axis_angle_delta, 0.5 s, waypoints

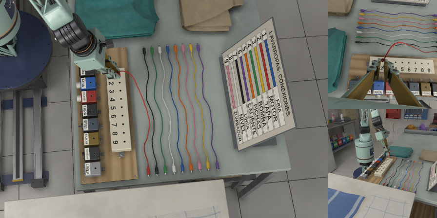R 596 -520 138, 34 -3 -94, -9 -100 0, 11. Base. Camera 645 -1233 1686, 7 33 -94, 99 -11 4

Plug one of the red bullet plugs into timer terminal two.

position: -0.1 0.0 -3.3; rotation: -0.37 -0.93 -0.07 0.1; gripper: 0.0
base: 0.0 0.0 0.0
